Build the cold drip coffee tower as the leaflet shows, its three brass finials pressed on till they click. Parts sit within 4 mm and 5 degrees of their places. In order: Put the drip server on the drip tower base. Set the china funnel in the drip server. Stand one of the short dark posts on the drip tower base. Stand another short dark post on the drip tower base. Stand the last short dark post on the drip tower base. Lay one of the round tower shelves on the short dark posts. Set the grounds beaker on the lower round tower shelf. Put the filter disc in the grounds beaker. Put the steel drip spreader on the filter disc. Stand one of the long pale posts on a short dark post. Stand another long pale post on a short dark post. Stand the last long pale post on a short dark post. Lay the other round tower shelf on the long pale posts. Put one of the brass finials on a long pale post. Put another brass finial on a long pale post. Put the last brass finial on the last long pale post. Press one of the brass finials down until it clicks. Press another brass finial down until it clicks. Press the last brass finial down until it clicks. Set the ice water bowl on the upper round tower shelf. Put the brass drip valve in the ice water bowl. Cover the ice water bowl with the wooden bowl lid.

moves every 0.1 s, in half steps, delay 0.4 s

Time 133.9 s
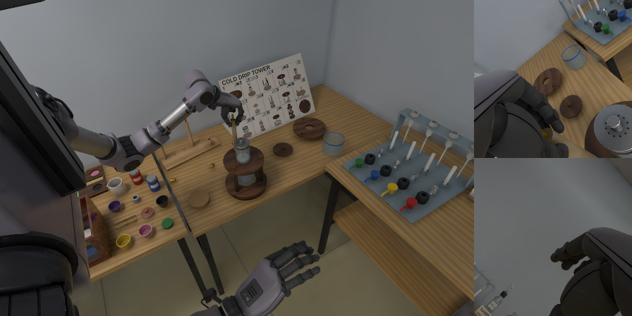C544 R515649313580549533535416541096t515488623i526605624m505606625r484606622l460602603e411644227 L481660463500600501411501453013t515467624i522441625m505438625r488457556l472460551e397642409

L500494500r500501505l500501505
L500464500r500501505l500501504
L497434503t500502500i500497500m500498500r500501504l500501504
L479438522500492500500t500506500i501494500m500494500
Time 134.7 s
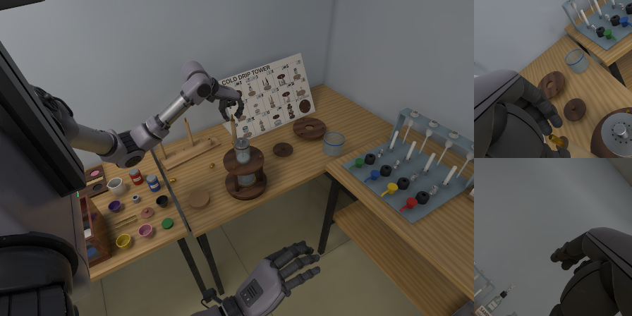C544 R515649313580549533535416541096t515488623i526605624m505606625r484606622l460602603e411644227 L480651463500600502412501453026t515474624i522432625m505433625r489460565l473462559e398641411

L422542569500466500500
L427540569500468500500
L425542570500468500500
L423542571500466500500
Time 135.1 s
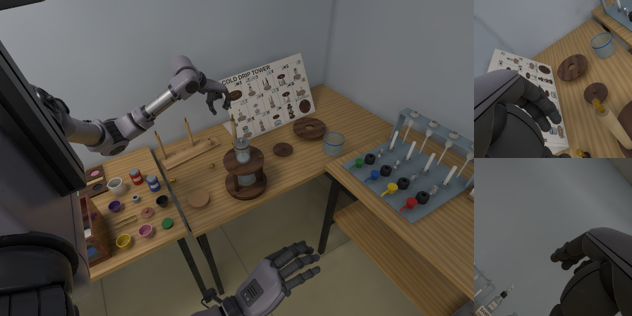C544 R515649313580549533535416541096t515488623i526605624m505606625r484606622l460602603e411644227 L467652476500600500423501436036t515479624i523428625m505428625r489460566l473462560e385634420

L424542568500468500500
L426542567500468500500
L425542570503468501500
L425542570503468501500
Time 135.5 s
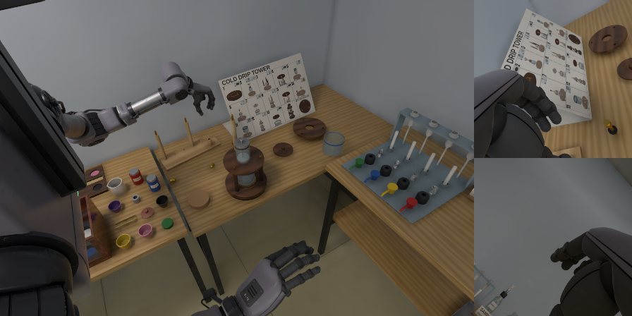C544 R515649313580549533535416541096t515488623i526605624m505606625r484606622l460602603e411644227 L450661490500600500440500420036t515479624i523428625m505428625r489460566l473462560e369627424

L428540566500468500500
L440532555500474500500
L455524542501480502500
L476514521
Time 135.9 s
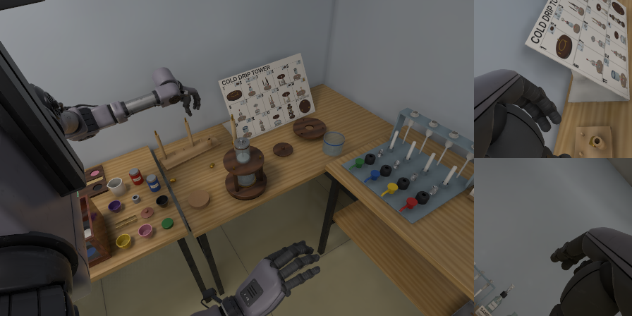C544 R515649313580549533535416541096t515488623i526605624m505606625r484606622l460602603e411644227 L434670505500600500461500408036t515479624i523428625m505428625r489460566l473462560e364623426

L493506505502496499500
hold
hold
L502526499501500502500t500499500m500501500
